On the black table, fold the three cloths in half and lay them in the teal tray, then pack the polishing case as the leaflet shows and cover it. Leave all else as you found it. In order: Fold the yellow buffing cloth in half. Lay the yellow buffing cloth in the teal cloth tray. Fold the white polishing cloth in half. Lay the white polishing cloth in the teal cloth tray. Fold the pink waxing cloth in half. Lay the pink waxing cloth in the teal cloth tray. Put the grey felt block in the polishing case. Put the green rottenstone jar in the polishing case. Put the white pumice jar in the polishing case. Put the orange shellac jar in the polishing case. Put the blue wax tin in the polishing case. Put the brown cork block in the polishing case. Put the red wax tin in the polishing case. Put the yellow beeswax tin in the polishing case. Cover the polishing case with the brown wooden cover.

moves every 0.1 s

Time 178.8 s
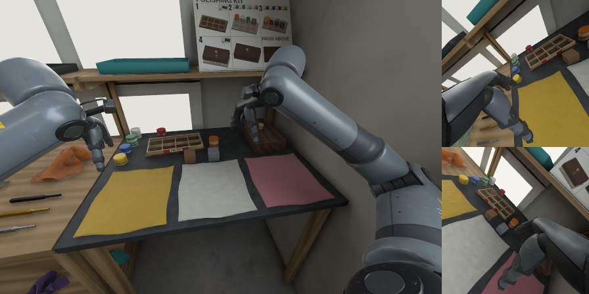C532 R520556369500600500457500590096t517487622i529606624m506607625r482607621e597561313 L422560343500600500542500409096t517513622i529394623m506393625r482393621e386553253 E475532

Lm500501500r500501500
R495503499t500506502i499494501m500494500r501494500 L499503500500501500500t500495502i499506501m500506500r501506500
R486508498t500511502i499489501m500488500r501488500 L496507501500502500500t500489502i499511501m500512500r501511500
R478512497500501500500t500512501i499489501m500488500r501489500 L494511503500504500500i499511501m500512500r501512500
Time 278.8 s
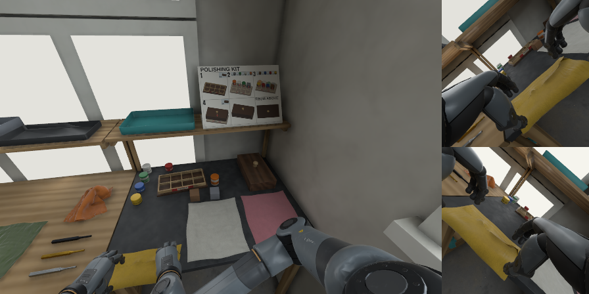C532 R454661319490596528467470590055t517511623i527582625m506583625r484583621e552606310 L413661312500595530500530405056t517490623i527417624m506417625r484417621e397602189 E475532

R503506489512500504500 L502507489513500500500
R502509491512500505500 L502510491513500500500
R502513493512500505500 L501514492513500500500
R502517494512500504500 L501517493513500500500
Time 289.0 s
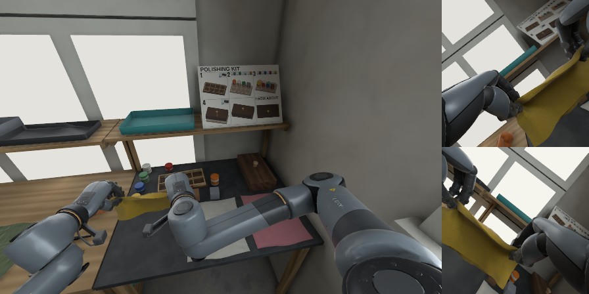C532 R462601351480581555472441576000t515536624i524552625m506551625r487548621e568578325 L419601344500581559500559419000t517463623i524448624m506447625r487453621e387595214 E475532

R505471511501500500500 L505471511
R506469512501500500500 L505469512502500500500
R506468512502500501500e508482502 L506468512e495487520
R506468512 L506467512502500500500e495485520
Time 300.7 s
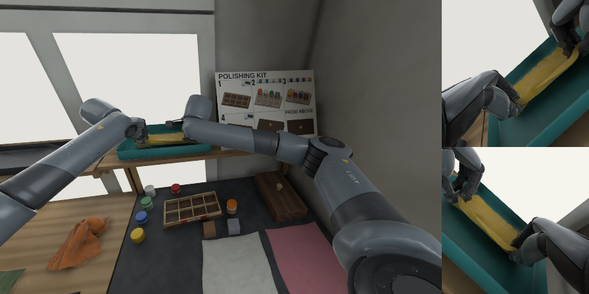C532 R468579400492598520466478592000t515536624i524552625m506551626r487548621e563556331 L426579393500598522501522402000t517463623i524448624m506447625r487453621e406560273 E475532

hold
L499500499
hold
R500499501 L499499500
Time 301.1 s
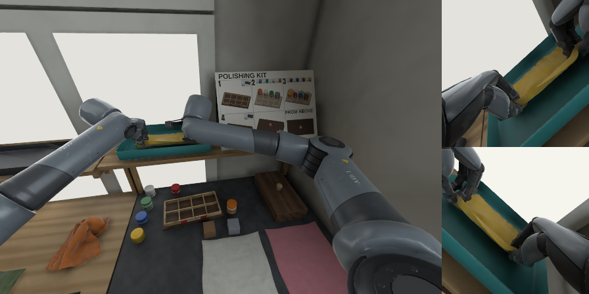C532 R468579399493598520466479592000t515536624i524552625m506551626r487548621e563556331 L426579392500598521501521402000t517463623i524448624m506447625r487453621e406560273 E475532

R500496502502500500500 L499495501502500500500
R500492503503500501500 L499491503503500500500
R500488504504500502500 L498488504504500500500
R499485506505500502500 L499486505506501500500
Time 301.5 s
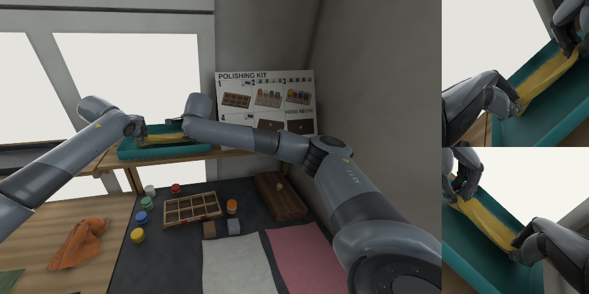C532 R468575401491597524467475591000t515537624i524552625m506551626r487548621e563555331 L425575394500597526501526403000t517463623i524448624m506447625r487453621e406560273 E475532

R499485506506499502500 L498485506507500501500
R499485507507499502500 L498485506507500501500
R499484508508500503500 L498484507508500500500
R499483509509500503500 L498485508509500500500
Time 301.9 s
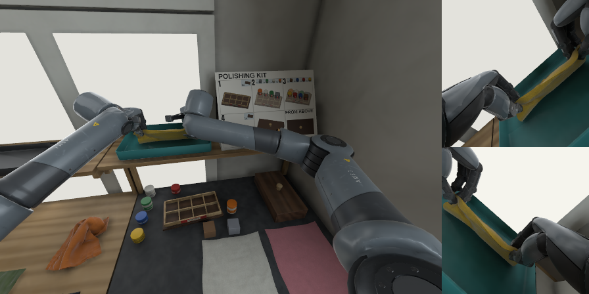C532 R467569405488593534468464587000t515537624i524552625m506551626r487548621e563555331 L425568397500593536500536407000t517463623i524448624m506447625r487453621e405559273 E475532

R498484509509500503500 L497485509509500500500
R498484510510500504500 L497484510510500500500
R498483511511500504500 L497483511512500500500
R498483512512500504500e501499500 L498483512513500500500
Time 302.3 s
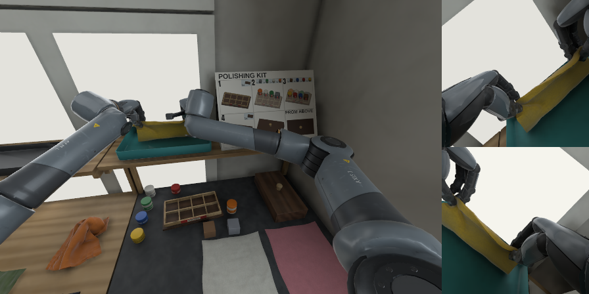C532 R466561410483586547470450581000t515537624i524552625m506551626r487548621e563555331 L424561402500586550500550414000t517463623i524448624m506447625r487453621e406560273 E475532

R498483513513500505500 L497484513514500500500
R498484514514500506500 L497485513515500500500
R498486514514499505500 L497487514515500501500
R498490514513499504500 L497490514513500501500
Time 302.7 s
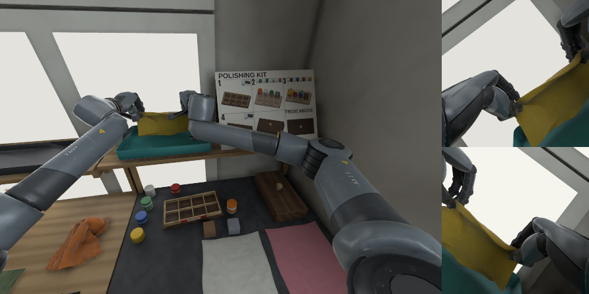C532 R465554416477574563474433569000t515537624i524552625m506551625r487548621e563557331 L422554409500574567500567426000t517463623i524448624m506447625r487453621e408563274 E475532

R498494515511500504500 L498494515512500500500
R498498515509500504500 L497497515511500500500
R497500515508500503500 L497500515509500500500
R498500515508500503500 L497501515508500500500
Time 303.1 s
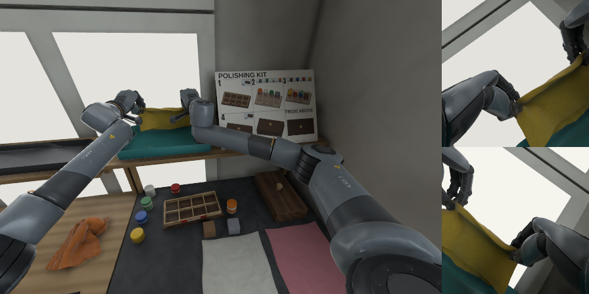C532 R463553423474564573478423560000t515537624i524552625m506551625r487548621e560561331 L421552416500563577500577437000t517463623i524448624m506447625r487453621e414566277 E475532

R498501514507500503500 L497501514507500500500
R498502514505500502500 L497501514506500500500
R498501513504500502500 L497499513505499500500
R498500511504500501500e493501500 L498501510504499500500
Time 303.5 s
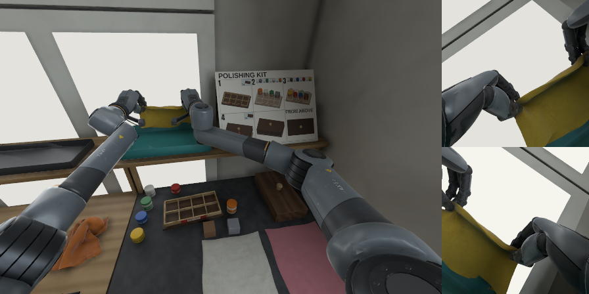C532 R462553429472557577480418554000t515537624i524552625m506551625r487548621e556565331 L420553422500557582500582443000t517463623i524448624m506447625r487453621e425565282 E475532

R500500506 L500501506
hold
R500499499
hold
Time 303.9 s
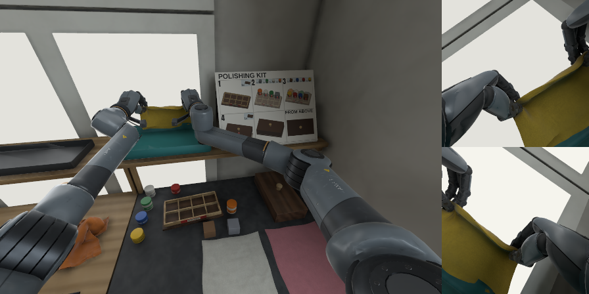C532 R462553431472556578480417553000t515537624i524552625m506551625r487548621e555565332 L420553423500556583500583444000t517463623i524448624m506447625r487453621e429563283 E475532

hold
hold
hold
hold
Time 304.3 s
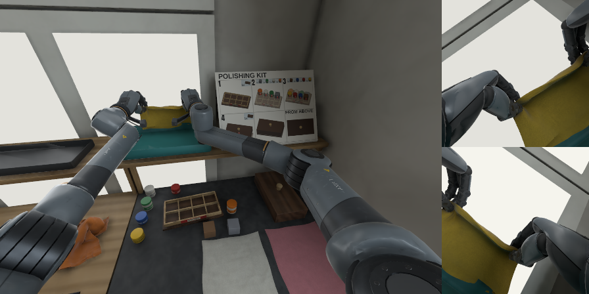C532 R462553430472556578480417553000t515537624i524552625m506551625r487548621e555565331 L420553423500556583500583444000t517463623i524448624m506447625r487453621e429563283 E475532

hold
hold
hold
R500500500
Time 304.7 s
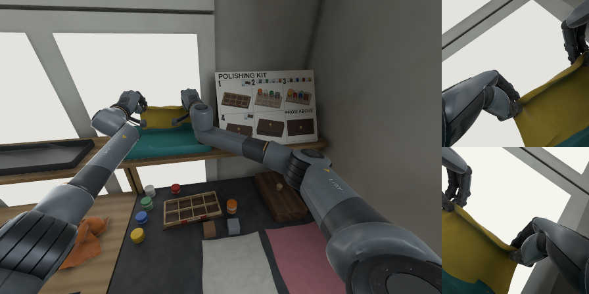C532 R462553430472556578480417553000t515537624i524552625m506551625r487548621e555565331 L420553423500556583500583444000t517463623i524448624m506447625r487453621e429563283 E475532

hold
R500499498 L500498498
R501496495500499501500 L501495495
R501494493 L501494493
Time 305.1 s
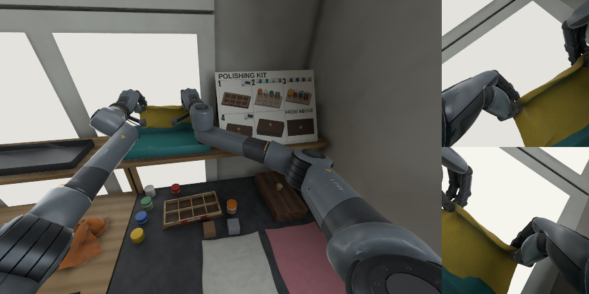C532 R462552429471556578480417552000t515537624i524552625m506551625r487548621e556565331 L420552422499556583500583444000t517463623i524448624m506447625r487453621e427565282 E475532

R501495493 L501496493
R501498495 L501499495
R501504497 L501504497
R500509498 L500508498
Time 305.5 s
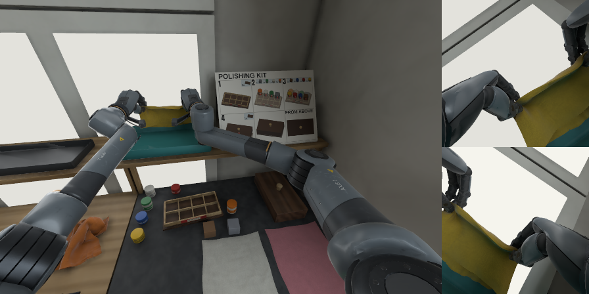C532 R463553427471556578481417552000t515537624i524552625m506551625r487548621e557565331 L421552420499556583500583444000t517463623i524448624m506447625r487453621e424568281 E475532

R500513498 L500513499
R500514498 L501514498
R501512497 L501512497
R502510494 L501510494499500500500
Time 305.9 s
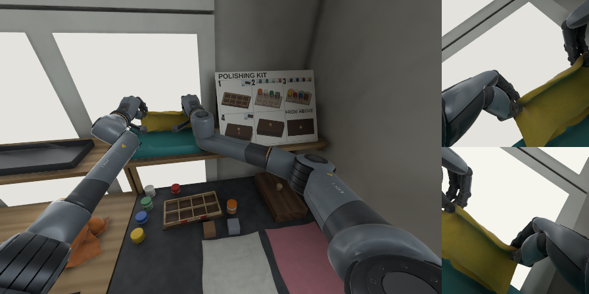C532 R463558426471556578480417552000t515537624i524552625m506551625r487548621e558568330 L421558419499556583500583444000t517463623i524448624m506447625r487453621e424572280 E475532

R502508491499500500500 L501508491498500500500
R502506489497500499500 L502507489497500500500
R502505487496500498500 L502506487497500500500e481507489
R502506486496500498500 L502506486496500500500e479505488
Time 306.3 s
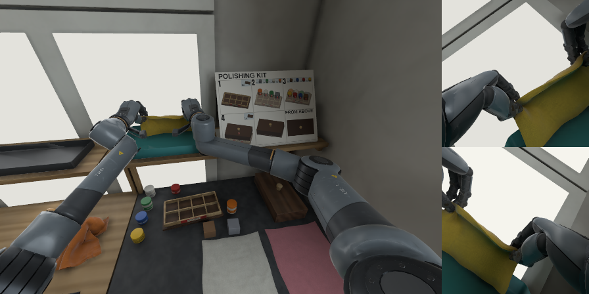C532 R464561421472560575479420556000t515537624i524552625m506551625r487548621e561569330 L422561414499559580500580441000t517463623i524448624m506447625r487453621e419576276 E475532

R502506486496500498500 L502506486495501500500e481503489
R502506486495500498500 L503506487494501500500e483501490
R503506487493500498500 L503506487493500500500e483497491
R503507487492500497500 L502507488492500500500
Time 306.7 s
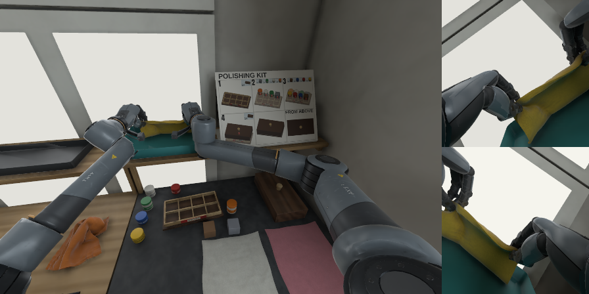C532 R465565416473567570477425563000t515537624i524552625m506551625r487548621e564568329 L423564408500567575500575433000t517463623i524448624m506447625r487453621e411577272 E475532

R502506487491500497500 L502507488491500500500
R502507488491501496500 L502507488490500500500
R501506489490500496500e503489501 L502506488489500500500
R501506490490500496500e503488501 L502505489489500500500
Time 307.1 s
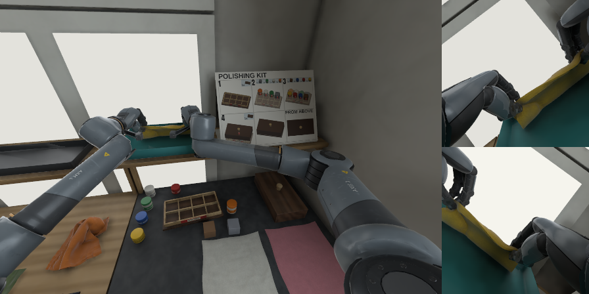C532 R466568410477577560473436572000t515537624i524552625m506551626r487548621e566564329 L424568403500577564500564423000t517463623i524448624m506447625r487453621e406573269 E475532

R502505491490500497500 L502505491490500500500
R502506491490500497500 L501506492490500500500
R502505492491500496500 L502505492489500500500
R501505493491500496500 L501505493489500500500
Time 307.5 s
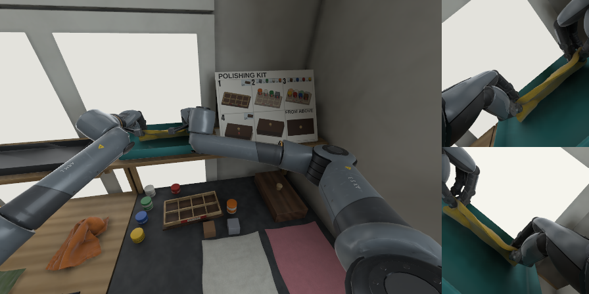C532 R466571406482586548470448580000t515537624i524552625m506551626r487548621e566561330 L425571399500586551500551414000t517463623i524448624m506447625r487453621e403569269 E475532

R501505493490500496500 L501505493490500500500
R501505494490500496500 L501505494490500500500
R501504494491500497500 L501505494490500500500
R501505494491501497500 L502505494490500500500
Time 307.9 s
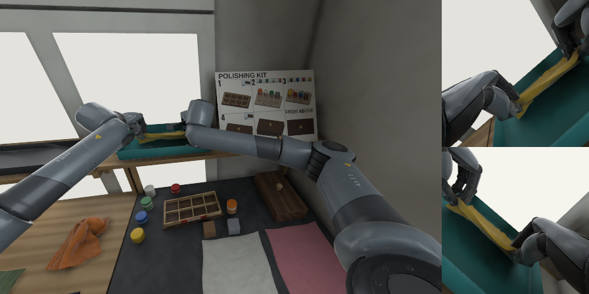C532 R467573403486592535468462587000t515537624i524552625m506551626r487548621e565558330 L425573395500592538500538408000t517463623i524448624m506447625r487453621e404565270 E475532

R501505494492501497500 L501506494491500500500
R501505494492500497500 L501505494491500500500
R501506494492500497500 L501506494492500500500
R501506494493500497500 L501505494492500500500
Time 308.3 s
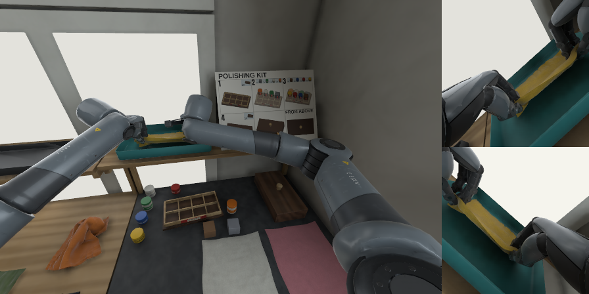C532 R467576400491597524467474591000t515537624i524552625m506551626r487548621e563557331 L426576393500597526500526403000t517463623i524448624m506447625r487453621e405562272 E475532

R501506494494500497500 L501505494493500500500
R501505495494500498500 L501505495493500500500
R501504495494500498500 L501505495494500500500
R501504496495500498500 L501503496495500500500
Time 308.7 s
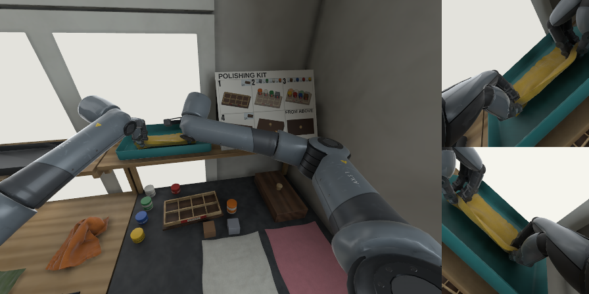C532 R468578398494599516466483593000t515537624i524552625m506551626r487548621e562556331 L426578390500599517500517401000t517463623i524448624m506447625r487453621e406560273 E475532

hold
hold
hold
Rt505526489i499483492m500492495r500501500 Lt502477490i499513494m500507496r500499500
Rt503514494i500495497m500500497r499507500 Lt501488495i500503497m500500498r499492500
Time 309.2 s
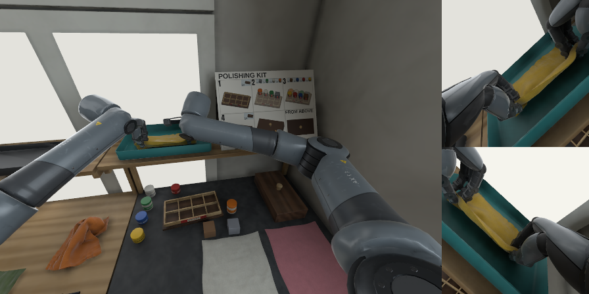C532 R468579397494599514466484593000t515537624i524552625m506552625r487549621e561556331 L426579390500599515500515401000t517463623i524448624m506447624r487452621e406560273 E475532

Rt502498499i501508499m500510499r499517502 Lt500502499i501491500m500491500r499488501
Rt502491500i501513499m500512499r499512500 Lt500509500i501487500m500489500r499487500
Rt501488501i501513500m500512500r499507499 Lt499512502i501488501m500490501r499492499
Rt500492501i501508500m500506500r500504499 Lt499508501i501493500m500495500r499493500
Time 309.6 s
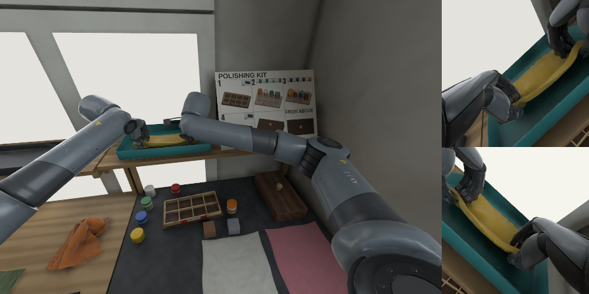C532 R468579397494599514466485593019t517529623i525565624m506565624r486562621e561556331 L426579390500599515500515401020t517471623i525435625m506435625r486438621e406560273 E475532

Ri500502500 Li500498500
Lr500497500
hold
Rt500501500 Li500501500
Lt500498500r500504500
Lt501493499i500502500m500501500
